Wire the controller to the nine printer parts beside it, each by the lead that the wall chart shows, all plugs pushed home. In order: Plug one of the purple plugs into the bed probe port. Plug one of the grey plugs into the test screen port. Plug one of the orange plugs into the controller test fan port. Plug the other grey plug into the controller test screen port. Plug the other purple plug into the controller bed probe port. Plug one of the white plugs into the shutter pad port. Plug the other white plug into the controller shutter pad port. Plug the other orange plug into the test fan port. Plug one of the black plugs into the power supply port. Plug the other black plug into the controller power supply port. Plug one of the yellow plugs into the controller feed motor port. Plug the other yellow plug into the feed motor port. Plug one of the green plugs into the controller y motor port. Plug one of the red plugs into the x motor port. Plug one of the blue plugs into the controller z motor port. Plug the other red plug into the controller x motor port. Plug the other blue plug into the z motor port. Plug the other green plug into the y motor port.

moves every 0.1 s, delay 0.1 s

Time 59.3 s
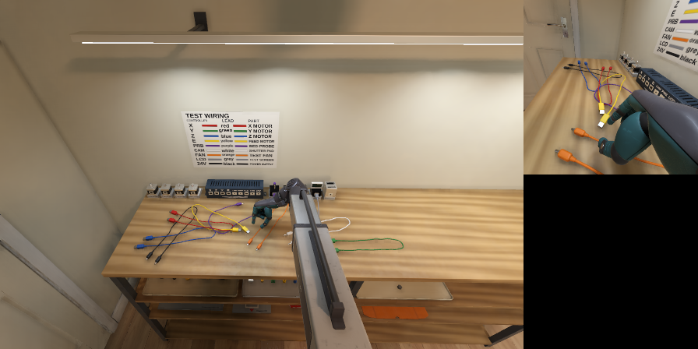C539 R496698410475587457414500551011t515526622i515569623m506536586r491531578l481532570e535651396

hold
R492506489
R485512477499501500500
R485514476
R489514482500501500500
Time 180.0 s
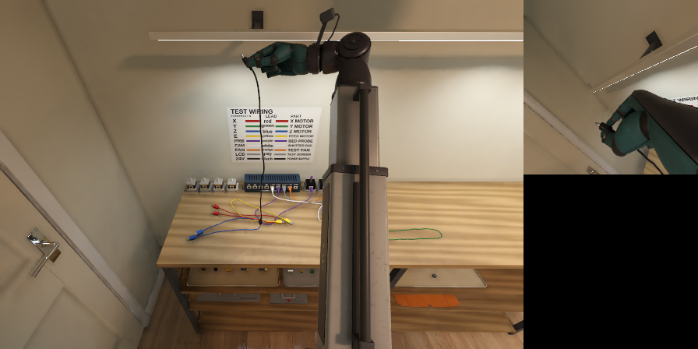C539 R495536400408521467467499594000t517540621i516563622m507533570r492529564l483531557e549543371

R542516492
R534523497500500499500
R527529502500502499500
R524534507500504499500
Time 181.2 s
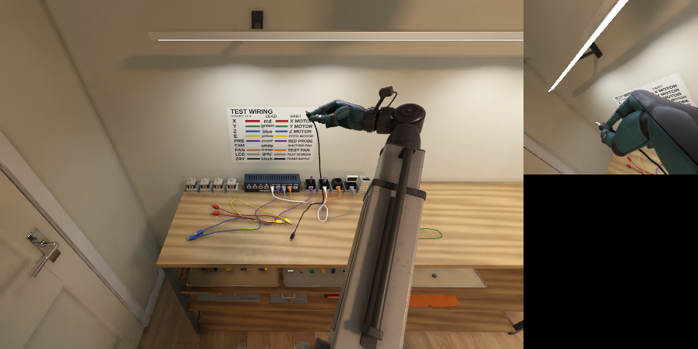C539 R539575406403524494494500600000t518540621i516563622m507533570r492529564l483531557e581578360

R537539513499515495500
R537540513499516495500
R537540513499516495500
R536539512499515495500
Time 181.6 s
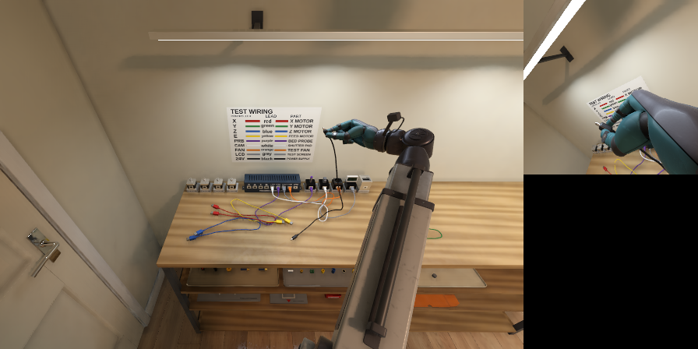C539 R553590411405529512512500599000t518540621i516563622m507533570r492529564l483531557e587587357

R534537512499515495500
R534538512498516494500
R536540513497517493500
R537540514497518493500
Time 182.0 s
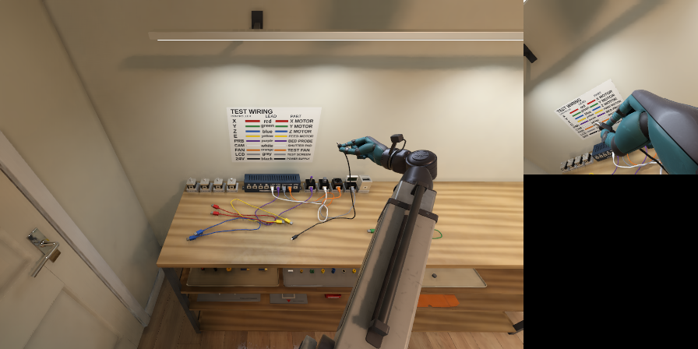C539 R569607416412535532534500594000t518540621i516563622m507533570r492529564l483531557e592598354

R537540514496518493500
R535541514496518493500
R534541515495518493500
R533541516494518493500
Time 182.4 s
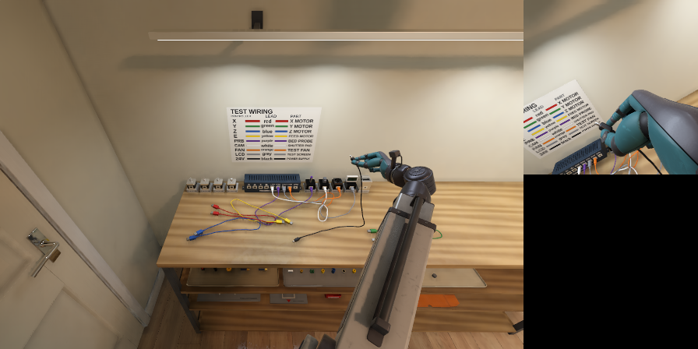C539 R586625423426545551557500582000t518540621i516563622m507533570r492529564l483531557e594608353

R533540517494517493500
R533541517493517494500
R532541518493518494500
R530541519492518493500
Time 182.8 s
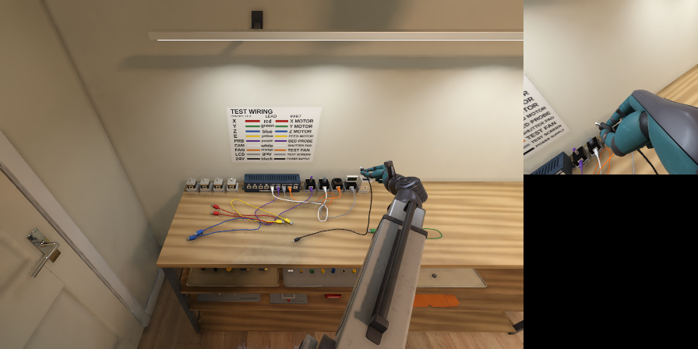C539 R601643429445555562575501566000t518540621i516563622m507533570r492529564l483531557e596618358

R529542520491518494500
R528542522491518495500
R528542523490517495500
R525542523489517495500
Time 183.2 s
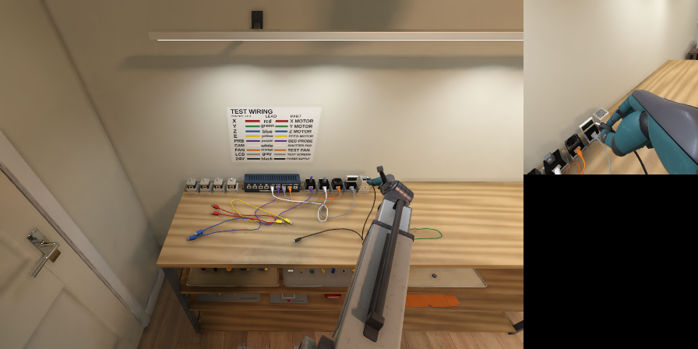C539 R615662437466567566589501545000t518540621i516563622m507533570r492529564l483531557e596629368

R521541524488517495500
R518540526486517495500
R515539528485517496500
R511536528487515497500
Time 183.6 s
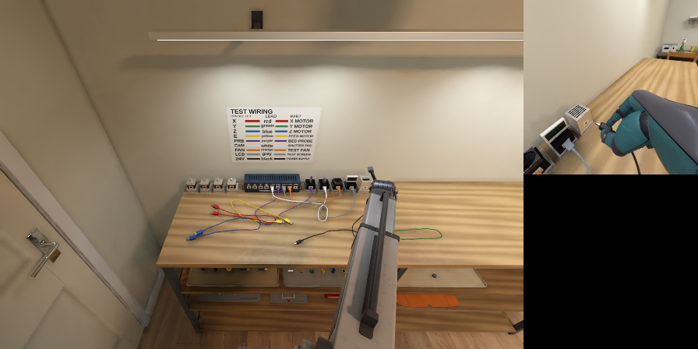C539 R626681447485580559597501523000t518540621i516563622m507533570r492529564l483531557e596639386

R509533525489513498500
R505527521492509499500
R503521518495505499500
R500514514t500510496i502487497m500500499
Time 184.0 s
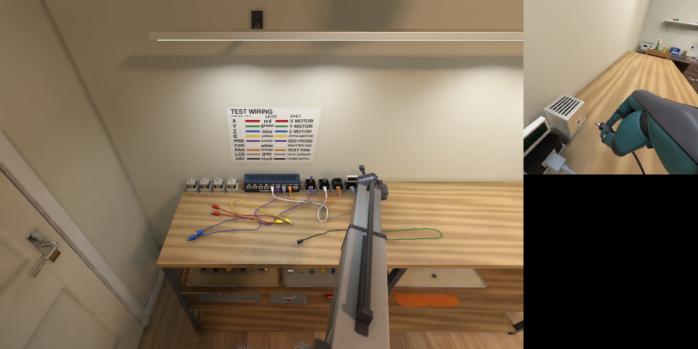C539 R631696456497588547600501505000t518540621i516563622m507533570r492529564l483531557e595648406

R500510511t499504499i501493499r499500498
R499505507t499503499i501496499
R499502504m500500501r499500499
Rt499505498l500500501
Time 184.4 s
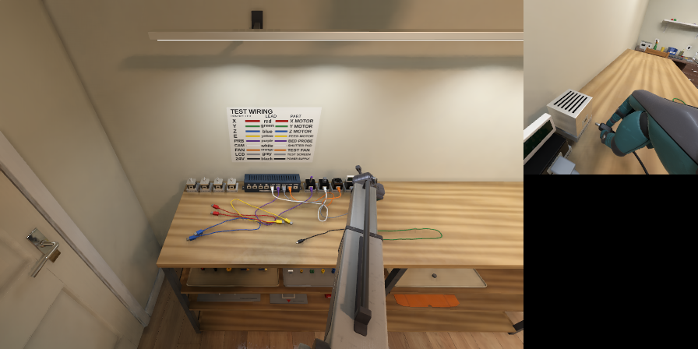C539 R631701461499589545600500503000t517538622i516562622m507533570r492529564l483531557e595652412

Rt499509498i500493499
hold
hold
hold
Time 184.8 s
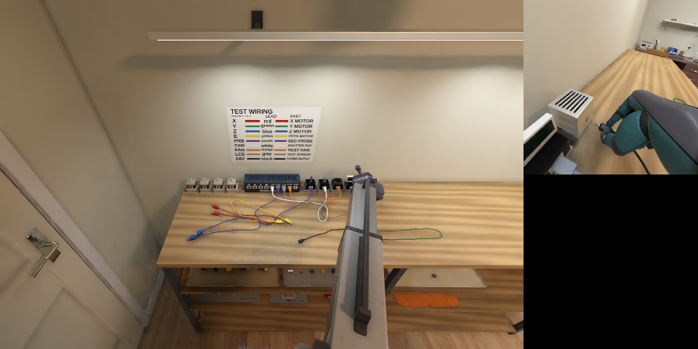C539 R631701461499589545600500503000t516539622i516562622m507533571r492529564l483531557e595652412

Rt501509497m500500501l501500501
hold
hold
hold
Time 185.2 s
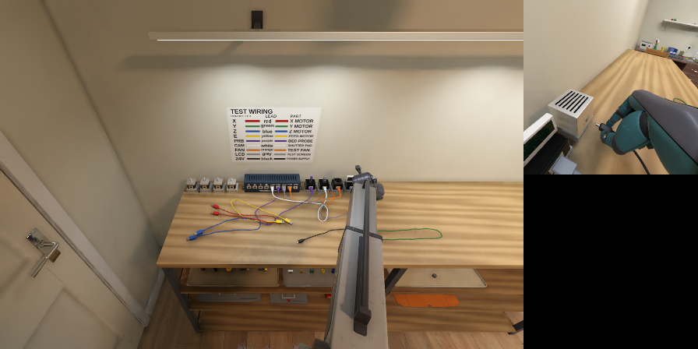C539 R631701461499589545600500503000t517539623i516562622m507533571r492529564l483531557e595652412

R499499500
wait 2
R499500500
hold
R499500504499499500500
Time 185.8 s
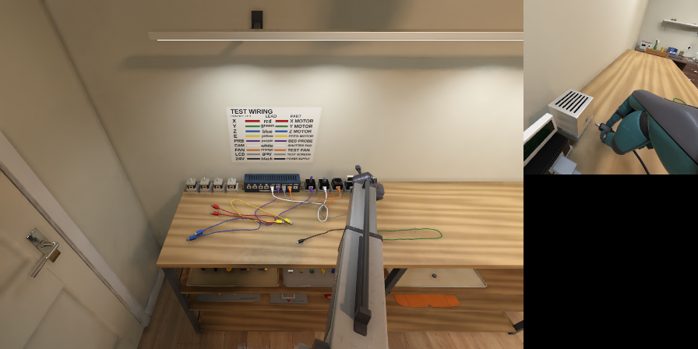C539 R631700461499589545600500503000t517539623i516562622m507533571r492529564l483531557e595652412

R500501510496498500500
R500501512496498500500
R500500509
R499500505
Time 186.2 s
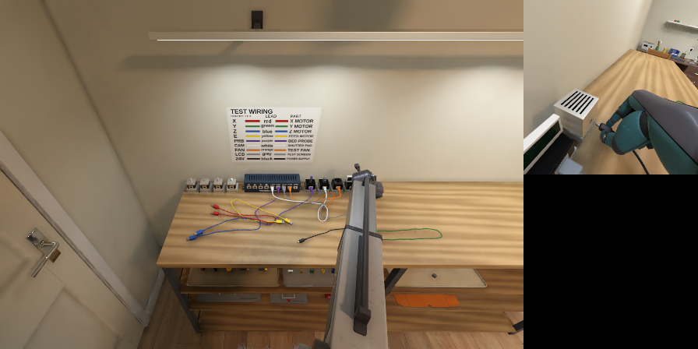C539 R631701464498591542600500505000t517539623i516562622m507533571r492529564l483531557e596651416

R499500504t502510496
R500500504
R500500504
hold
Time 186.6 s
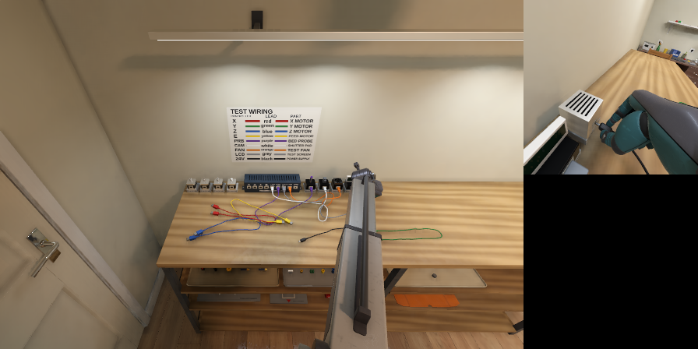C539 R631701466498591542600500505000t518539622i516562622m507533571r492529564l483531557e596651418

hold
hold
R499500501t500507498
hold
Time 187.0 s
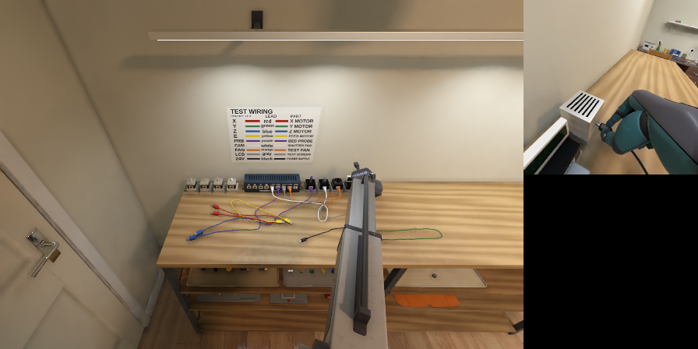C539 R631701466498591542600500505000t518541622i516562622m507533571r492529564l483531557e596652418

hold
hold
R499500503
R499500505
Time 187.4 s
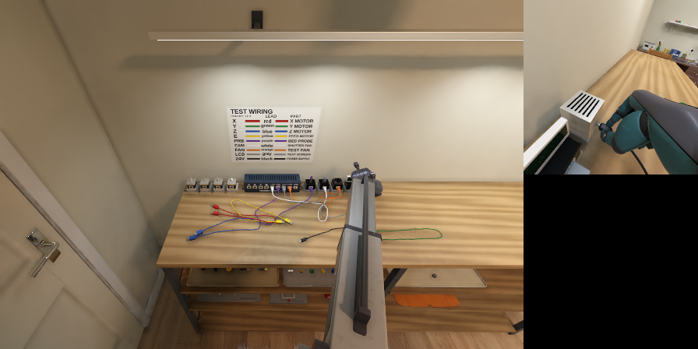C539 R631701466498591542600500505000t517540622i516562622m507533571r492529564l483531557e596652418

R498500505t501508496l501500502
R498500506t502511495i501490498l501500501
R498501507t504514494i502487497m500500499
R498501507t505519492i503482495
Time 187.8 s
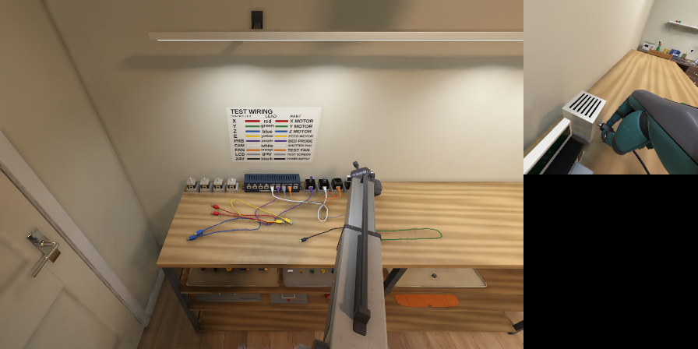C539 R631701468498591542600500505000t515540622i516563622m507533572r492529565l483531557e596652420

R498501507t505522489i504478493
R498501506t504522489i504478493r500500498l501500500
Rt503519491i503479493m500500499
Rt503516493i501480494
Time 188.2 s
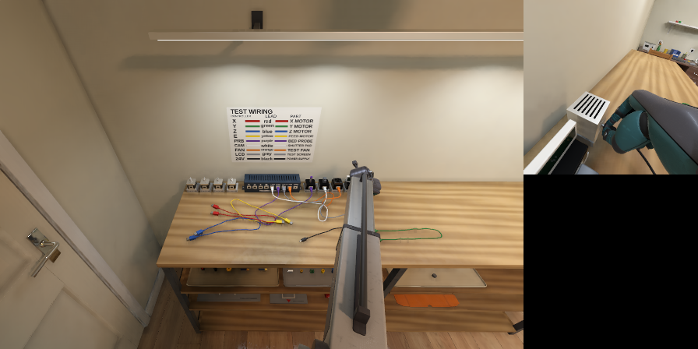C539 R630701469498591541600500505000t517544621i518561622m507533571r492529565l483531557e595652421

Rt503516493i502481494
Rt504516493i503483495
Rt503515494i502485496
R498501504t503514494i502486496
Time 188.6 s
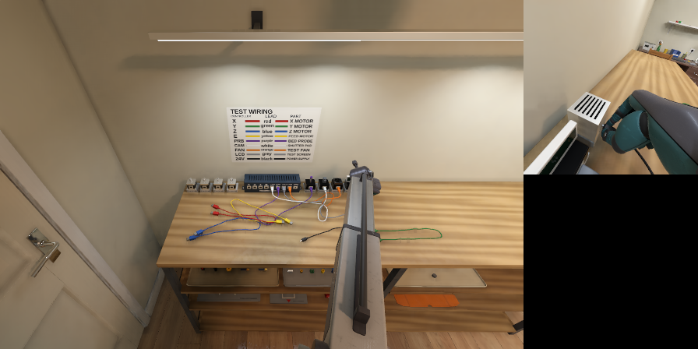C539 R630701469498591542600500505000t517542622i516562622m507533570r492529564l483531557e595652421

Ri502486497
hold
Rt503512495i502488497r500500499
R499502503t501504498i501496499
R499502502t500499500i500499500r499500500l499500500
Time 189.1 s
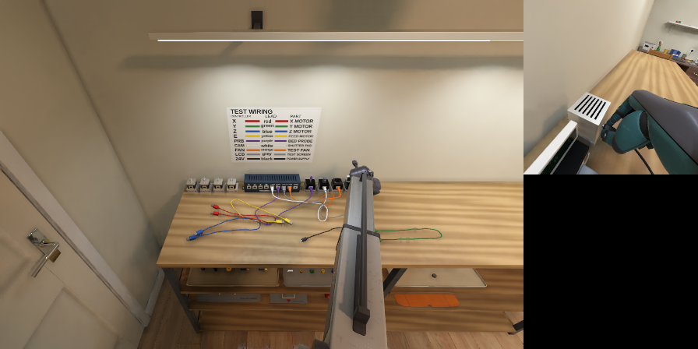C539 R630701470498591542600500505000t517541622i516563622m507533570r492529564l483531557e595652422

R500501500i499500500r499500500l499500500
R500500497t500499500i500499500r500500499l501500500
R501496491503501500500i500501500r501500500l501500500
R501493486506503500500t500497500i500502500
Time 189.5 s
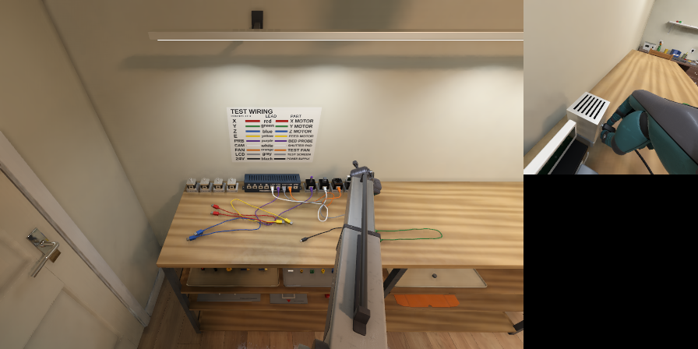C539 R630701468498591542600500505000t517539622i515565623m507533570r492529564l482531556e596652420

R500492486506503500500t499492499i499506500m500500505r500500503l500500502
R499494489504503500500t499490499i500504500m500501506l500500508
R500496493502502500500t499493500i500501500m500502511r499501509l500499508
R500498497501501500500t499497500m500502507r499501506l500501507
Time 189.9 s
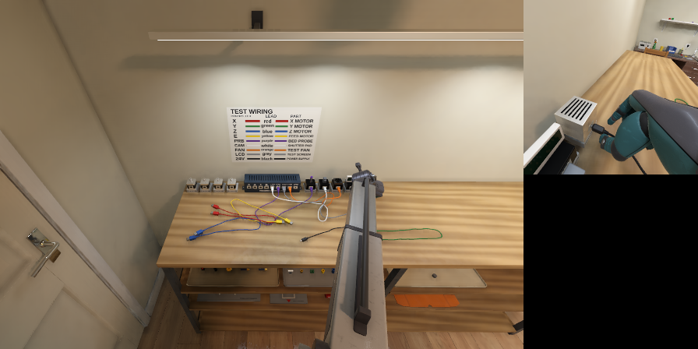C539 R631698463500587549600500501005t516530622i515569623m507533575r492529567l482531561e595651413

Ri500498500m500503505r499501504l500501504
R499500500t500501500i500497500m500501503r500501503
Rm499501506r500501503l500501502
Rr500501503l500501502
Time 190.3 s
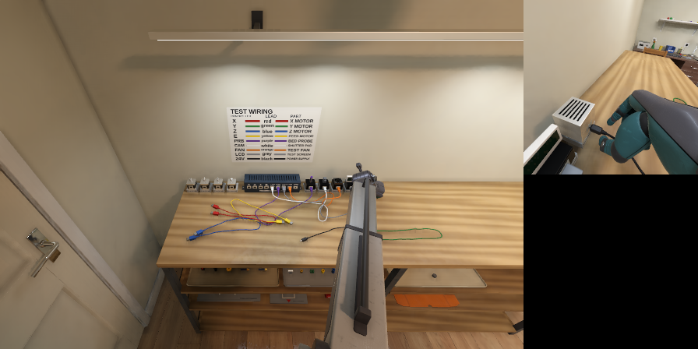C539 R631697463500587550600500500007t515529622i515566623m507536582r492530574l482531566e595650412

Rr500501503l500501505
hold
R500501501l500501502
R501504506501500500500l500500501
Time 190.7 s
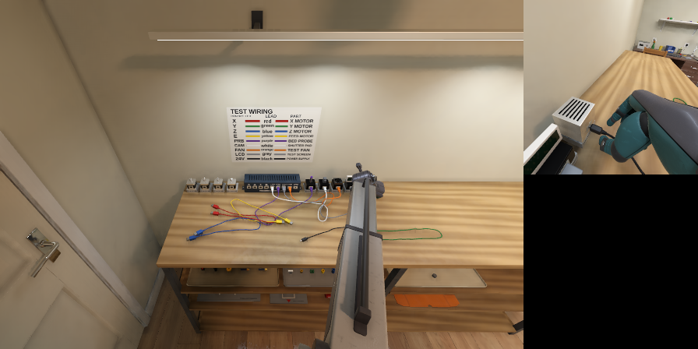C539 R631697463500587550600500500006t515530622i515565623m506536587r492531578l482532570e594650412

R502508511t500502500i500498500
R501509510t500505500i501495499
R500506505
R499503502t499505500
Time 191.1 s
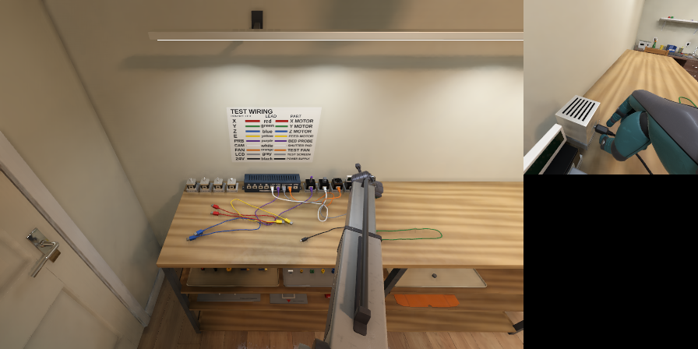C539 R632701466500586550600500500001t515533622i516562622m506536587r492531578l482532570e595653415

Rt500504500i500503501
Rt500499500i499506501
R500499500t501510496i500496499m500500498r500500498l501500499
Rt503522490i503481494m501498496r500499496l501499497
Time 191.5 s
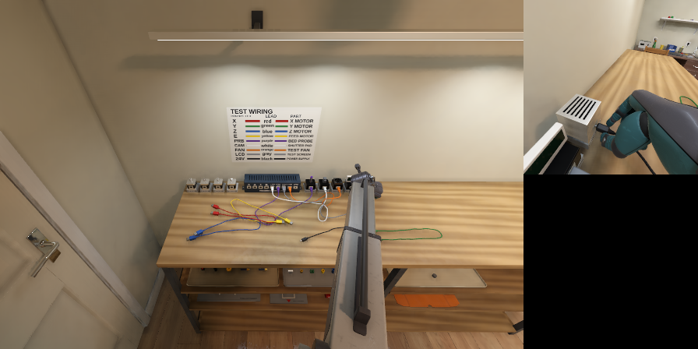C539 R632701466500586550600500500001t515535622i516565623m506536587r492531578l482532570e595654415

R500500501t504532483i505469488m501498496l502499496
R499500503m501498496r500499496l502499496
R499500504t504528485m500498496r500499496l502500496
R498500506m500498496r500499496l501500496
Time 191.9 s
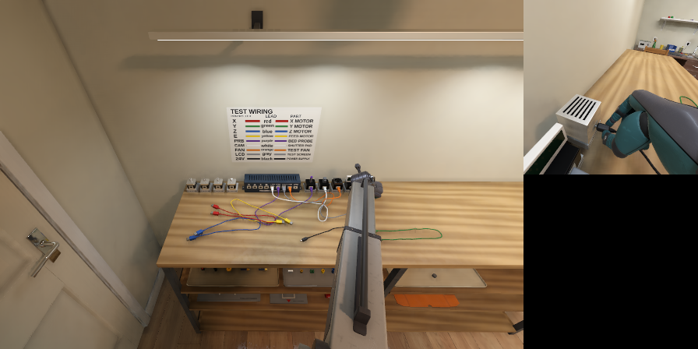C539 R632701466500586550600500500000t515539620i517561622m507534583r492530574l483531566e595654416

R498501507m500498496r500499496l501499496
R498501508m500499496r500499496l501499496
R498501509t506527485m500499496r500499496
R498501509t507527486m500499496r500499496l500500498
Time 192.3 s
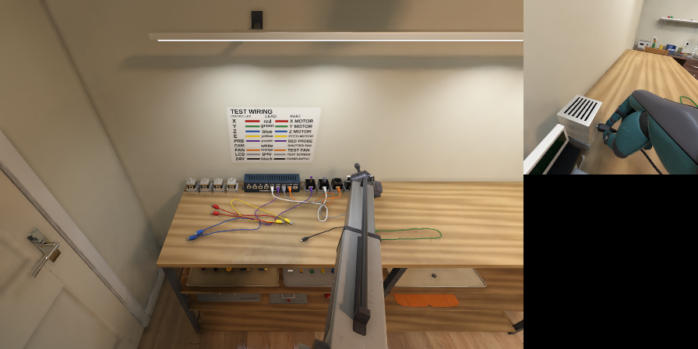C539 R631701468500587550600500500000t512540620i517561622m506534581r492529570l484530560e595654417

Rt509526486m500499496r500499496l500501498
hold
Rt510526486m501499496r500500497l500501499
Rt511526486i505471488m501499496
hold
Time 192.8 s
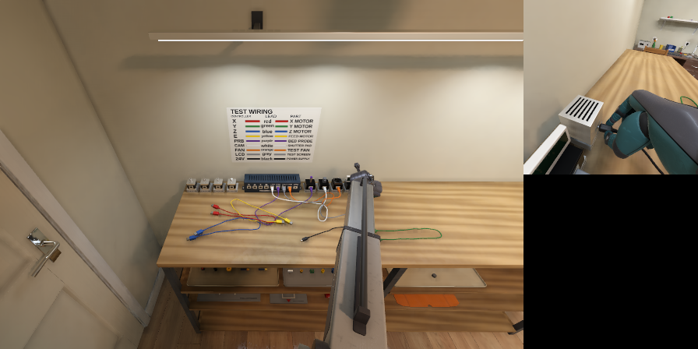C539 R631701468500587550600500499000t511541620i516562622m507533576r492528565l483531557e595654418

Rm500499496r500501498
Rm500499496
Rt509520490i504478492
R498501506t503507497i501492498m500500501r500499500
R499501505t500499500i500501500m500501503r500499501
R500501503
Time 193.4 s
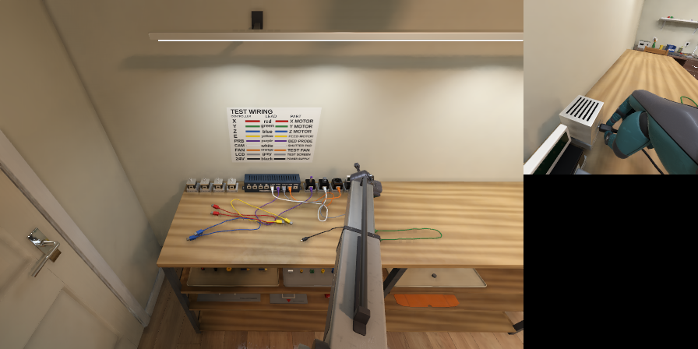C539 R631701469500587550600500500000t511540620i516563622m507533572r493528565l483531557e595654418

R501499499t500499500
R500495492i500501500
R499492488
R498492488
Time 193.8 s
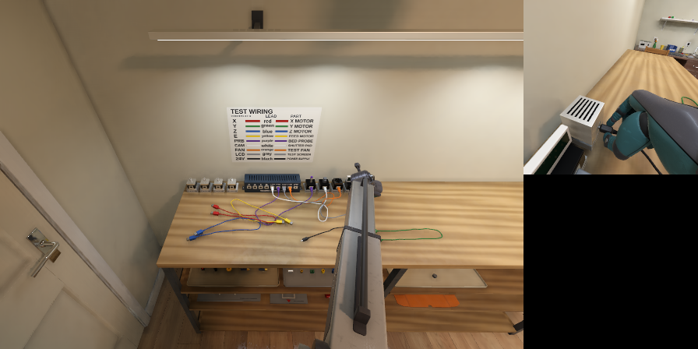C539 R632700467500586550600500500000t511537620i516564622m507533574r493528566l483531557e595653416

R498494492
R499496495t502495501i500502500m500501503r499501505l500499504
R499498497t503493501m499500507l500500504
R499499499t503493502m499500507r499503509l499501509
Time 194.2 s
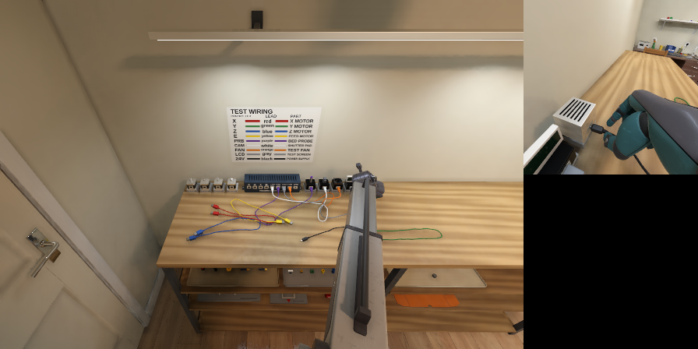C539 R631698463500586550600500500000t511537620i516565622m507534575r492528567l483531558e595651412

Rm499502505l500501506
Rt501498501m500503504
Rt501499500i500499500m500501503r500501503l500501502
Rm500501504l500501502
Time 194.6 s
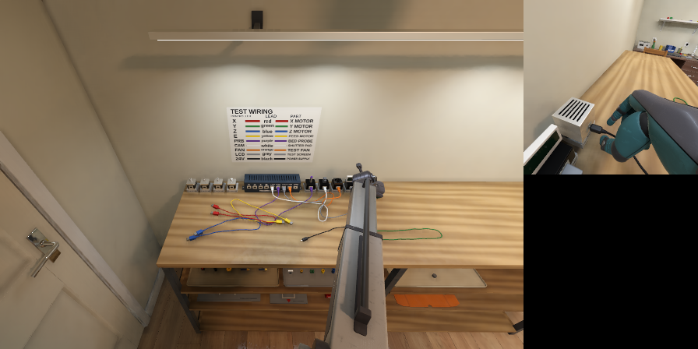C539 R631697463500586550600500500005t514530622i516566622m506535583r491531575l483531566e595650412

Rm500500502l500501505
Rm500501502r500500501
R500502503l500500502
R501506509m500500501l500500501
R501509512t500502500i499504501
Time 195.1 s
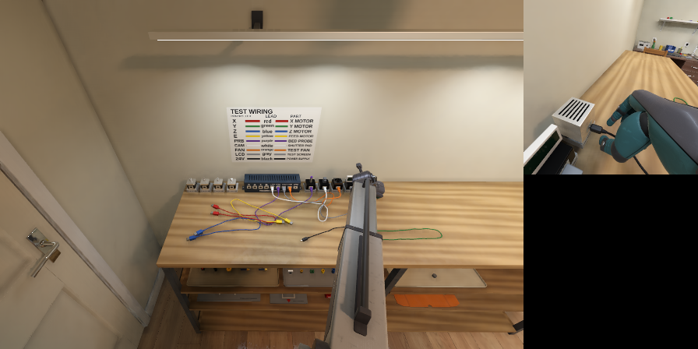C539 R631698463500586550600500500006t515530622i516565622m506536586r491531578l482532570e595651412

R501508508t500505500i499502500
R500505504i499500500
R499502501t500504500i500497500
Rt500504500i500499500
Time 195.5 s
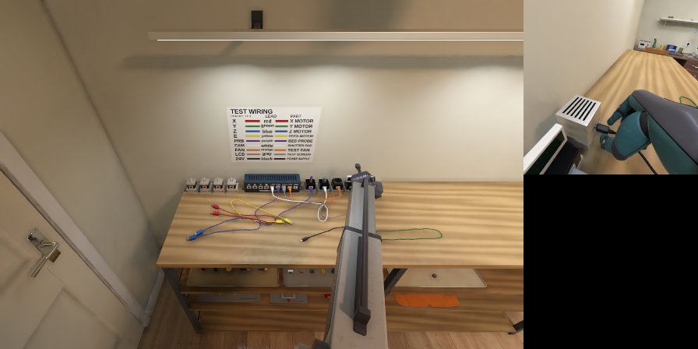C539 R632701466500586550600500500003t515534622i515567623m506536587r491531578l482532570e595654415

Ri500498500
R500499501t500503500i501497499
Rt500499500i501495499
R499500501i500498500
